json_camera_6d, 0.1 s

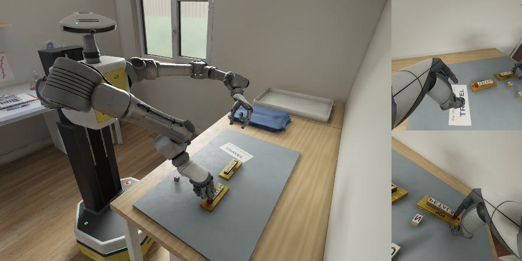R 31 232 760, 15 88 45, 78 17 -60, 16, tips 15 27 134, 16 73 135, 7 47 80, -11 43 71. L 199 -31 1009, -36 93 1, -83 -32 45, 26, tips 14 -21 134, 16 -81 135, 7 -47 80, -11 -43 71. Base. Camera 622, 2 -87 -50
{"right": {"position": [0.031, 0.232, 0.760], "rotation": [0.603, -0.437, 0.668, 0.784, 0.171, -0.597], "gripper": 0.016, "thumb": [0.015, 0.027, 0.134], "index": [0.016, 0.073, 0.135], "middle": [0.007, 0.047, 0.080], "ring": [-0.011, 0.043, 0.071]}, "left": {"position": [0.199, -0.031, 1.009], "rotation": [-0.423, -0.154, -0.893, -0.832, -0.325, 0.450], "gripper": 0.026, "thumb": [0.014, -0.021, 0.134], "index": [0.016, -0.081, 0.135], "middle": [0.007, -0.047, 0.080], "ring": [-0.011, -0.043, 0.071]}, "base": [0.000, 0.000, 0.000]}

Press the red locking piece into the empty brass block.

{"right": {"position": [0.028, 0.247, 0.770], "rotation": [0.601, -0.431, 0.673, 0.792, 0.207, -0.575], "gripper": 0.017, "thumb": [0.015, 0.027, 0.134], "index": [0.017, 0.074, 0.136], "middle": [0.007, 0.048, 0.079], "ring": [-0.011, 0.043, 0.071]}, "left": {"position": [0.200, -0.030, 1.009], "rotation": [-0.422, -0.153, -0.894, -0.832, -0.327, 0.449], "gripper": 0.027, "thumb": [0.014, -0.021, 0.134], "index": [0.016, -0.081, 0.135], "middle": [0.007, -0.047, 0.081], "ring": [-0.011, -0.043, 0.071]}, "base": [0.000, 0.000, 0.000]}
